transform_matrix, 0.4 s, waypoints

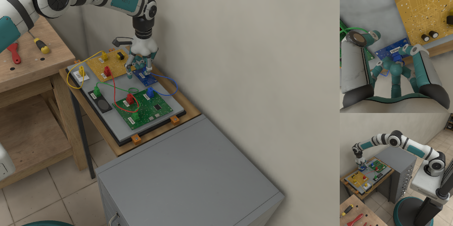R 741 128 67, -3 -3 -100, 100 -1 -3, 55, tips 0 -66 147, 21 -7 146, -10 -16 114, 13 -18 88, -21 -7 146. Base. Camera 124 -575 853, 50 44 -74, 71 -70 6
matrix: 0.005 1.000 -0.030 0.741 1.000 -0.005 -0.025 0.128 -0.026 -0.030 -0.999 0.067; gripper: 0.055; thumb: 0.000 -0.066 0.147; index: 0.021 -0.007 0.146; middle: -0.010 -0.016 0.114; ring: 0.013 -0.018 0.088; little: -0.021 -0.007 0.146
base: 0.000 0.000 0.000

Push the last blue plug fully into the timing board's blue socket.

matrix: 0.005 1.000 -0.030 0.740 1.000 -0.005 -0.025 0.127 -0.026 -0.030 -0.999 0.090; gripper: 0.057; index: 0.020 -0.007 0.146; middle: -0.013 -0.018 0.102; ring: 0.013 -0.017 0.093; little: -0.022 -0.007 0.146
